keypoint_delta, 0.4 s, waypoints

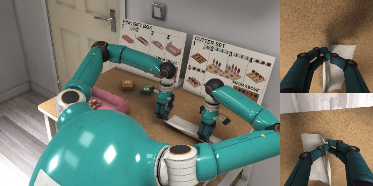R 277 838 1007, -1 100 0, -66 -1 -75, 0, tips 0 -1 143, 12 12 145, -12 12 145. L 112 841 1149, -1 100 -1, 66 1 75, 0, tips 0 4 141, 12 -4 144, -12 3 144. Base. Camera 897, 0 53 85, 100 0 0

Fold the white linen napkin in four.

R484517482500499500500499500t500514492i500490496m500489496 L484516483501500498501500498t500491495i500507496m500510495
